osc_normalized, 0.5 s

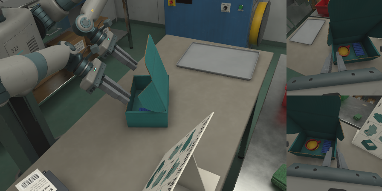R 579 -125 992, 68 9 -73, 13 -99 0, 18. L 553 87 993, 68 8 -73, 12 -99 0, 18. Base. Camera 859 -786 1580, -24 73 -64, 97 23 -10

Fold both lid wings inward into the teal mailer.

[-0.010, -0.002, 0.009, 0.005, 0.020, -0.002, 0.72, -0.015, -0.003, 0.005, 0.005, 0.022, 0.001, 0.72, 0.000, 0.000, 0.000]
